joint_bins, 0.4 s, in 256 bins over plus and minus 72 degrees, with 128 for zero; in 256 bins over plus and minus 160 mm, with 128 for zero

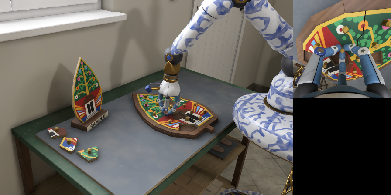R joints -43 42 -19 108 24 33 72, 452 214 51, 0 0 -100, 45 -89 0, 7, tips 0 -11 146, 10 6 146, -10 6 146. Torso joints 509. Base. Camera -149 1094 653, 56 -69 -45, -75 -65 6

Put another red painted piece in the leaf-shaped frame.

128 128 128 128 128 128 128 25 128 120 130 138 134 133 117 134 133 128 128 128 128
